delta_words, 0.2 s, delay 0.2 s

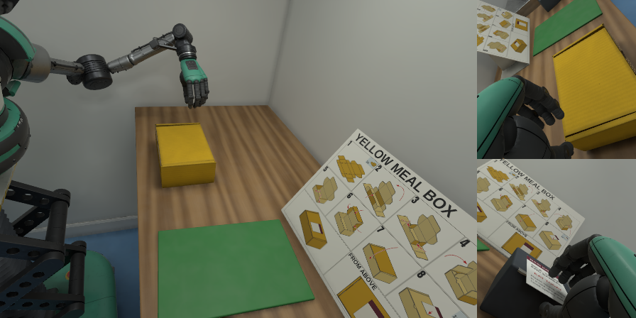R 94 469 73, 61 69 39, 58 -72 37, 32, tips 15 23 125, 21 70 126, 4 70 125, -13 71 122, -27 73 110. L -117 395 856, 3 100 -6, -47 7 88, 30, tips 15 -25 124, 21 -69 125, 4 -70 125, -13 -70 122, -27 -72 110. Base. Camera 1350, 8 58 81, 99 -13 0

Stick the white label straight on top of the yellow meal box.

R left 1 tipaway 0 close 13t500507500i500493500m500494500r500494500l500494500 L right 0 open 1t500500500i500500500m500500500r500500500l500500500 B500500500
